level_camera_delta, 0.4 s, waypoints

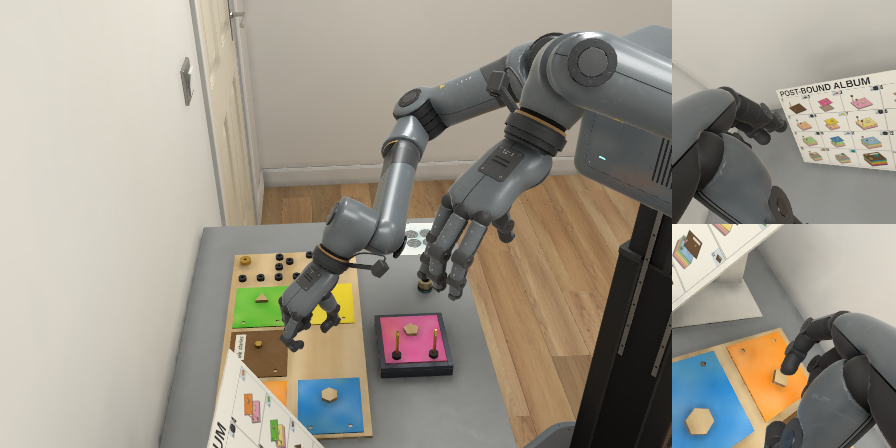R -67 876 899, 2 100 0, -83 1 -56, 25, tips 17 17 108, 27 75 109, 6 44 75, -13 40 66. L 140 491 636, 0 100 0, 79 0 61, 96, tips 17 13 122, 29 -106 123, 6 -107 125, -18 -107 121. Base. Camera 1858, -2 58 82, 100 3 0

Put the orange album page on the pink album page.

R408540478499498501499t500500500i500500500m500500500r500500500 L500500500
